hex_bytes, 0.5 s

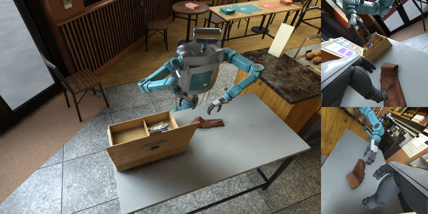R 172 955 970, 5 100 -1, 97 -5 -24, 72, tips 15 4 125, 21 90 125, 4 91 126. L 383 1045 998, -19 98 -8, 89 21 40, 72, tips 15 -3 124, 21 -91 125, 4 -90 125. Base. Camera 1162, -1 70 71, 100 2 0

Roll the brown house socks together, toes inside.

80080080080080080041080080080080080080080080080070F97F8C270C83F9BF5CE8007A280380085680080183F801800800800
